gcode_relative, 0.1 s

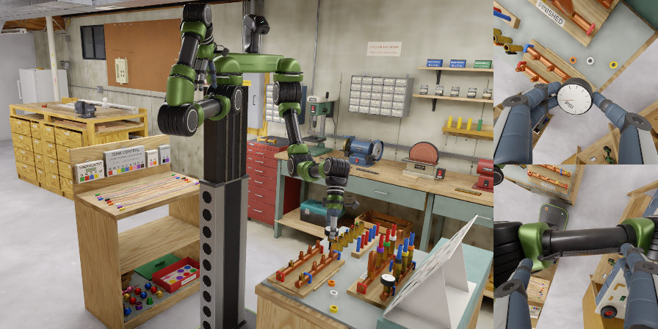R 143 -381 1643, 0 0 -100, 39 -92 0, 126, tips 0 -75 146, 12 74 147, -12 74 147. L 554 -141 1135, -8 15 -98, 50 -85 -17, 43, tips 0 31 145, 12 -29 147, -12 -29 146. Base. Camera 1121 -1327 1733, -61 74 -27, 76 64 3

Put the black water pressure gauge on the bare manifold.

T2 G91 G1 X-12.8 Y-9.7 Z-16.6 A-0.4 B0.2 C0.4 S28.7
